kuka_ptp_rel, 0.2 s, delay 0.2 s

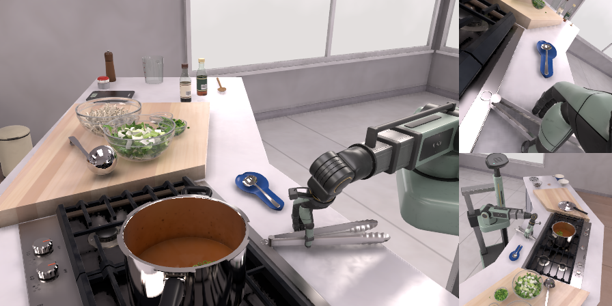R joints -56 92 58 58 -26 -105 115, 389 361 18, -6 12 -99, 45 -88 -14, 51, tips 15 14 124, 21 79 125, 4 81 125, -13 81 122. Torso joints 628. Camera 320 1250 637, 26 -87 -41, -96 -29 1

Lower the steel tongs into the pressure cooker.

GRIP(38.0)
SET_thumb({thumb_x 0.0, thumb_y 3.3, thumb_z 0.0})
SET_index({index_x 0.0, index_y -3.0, index_z 0.0})
SET_middle({middle_x 0.0, middle_y -3.1, middle_z 0.0})
SET_ring({ring_x 0.0, ring_y -3.0, ring_z 0.0})
